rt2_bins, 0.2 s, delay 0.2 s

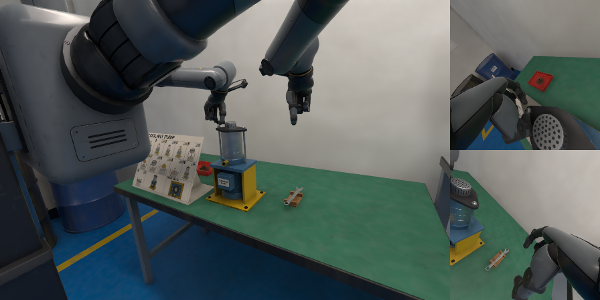R 553 -258 349, 0 0 -100, 97 26 0, 39, tips 17 8 115, 27 84 117, 6 43 75, -13 40 67. L 566 73 322, 0 0 -100, -34 -94 0, 8, tips 18 -29 108, 25 -63 109, 6 -43 74, -13 -40 67. Base. Camera -94 -499 456, 74 61 -27, 62 -78 -8

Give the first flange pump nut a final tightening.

0 128 128 128 128 128 128 152 128 128 128 128 128 128 128 128 128 128 128 128 128 128 125 128 128 128 234 128 128 128 128 128 128 128 128 128 128 128 128 128 128 128
